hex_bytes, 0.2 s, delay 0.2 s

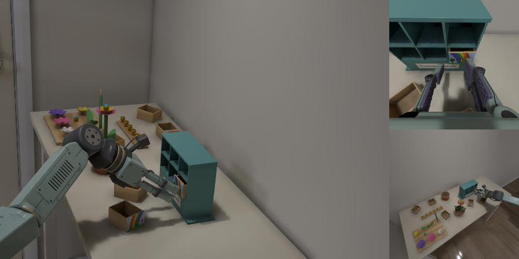R -19 670 1215, 75 57 33, 40 0 -92, 44. Base. Camera 746, 3 39 92, 100 -8 0

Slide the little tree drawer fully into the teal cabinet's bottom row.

818801824800800800A16800800800
